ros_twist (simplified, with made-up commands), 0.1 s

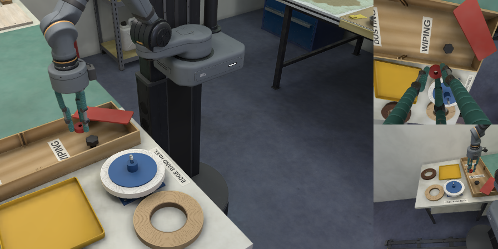R 134 -462 151, 1 0 -100, -79 62 -1, 35. Base. Camera 1052 -700 833, -66 45 -61, 56 83 0

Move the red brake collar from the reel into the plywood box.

twist: {linear: {x: -0.160, y: -0.088, z: -0.102}, angular: {x: 0.00, y: 0.00, z: 0.00}}
gripper: {position: 0.022}
cmd_vel: {linear: {x: 0.000, y: 0.000}, angular: {z: 0.00}}
